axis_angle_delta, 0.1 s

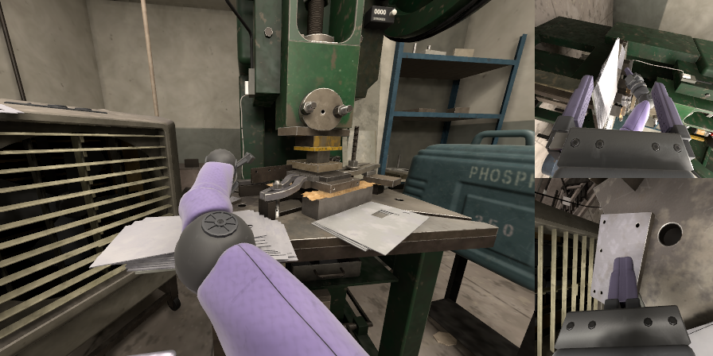R 611 -400 49, 61 -50 -61, -79 -34 -51, 0. L 544 11 83, 62 -76 -21, 13 -16 98, 68. Head -52 12. Camera 190 -74 210, 60 -77 -21, -78 -62 1

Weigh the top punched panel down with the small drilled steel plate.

right position: 1.7 2.2 0.7; rotation: 0.66 -0.73 -0.17 9.1
left position: 0.0 0.0 0.0; rotation: -0.14 0.92 -0.36 0.1
head: 0.0 0.1
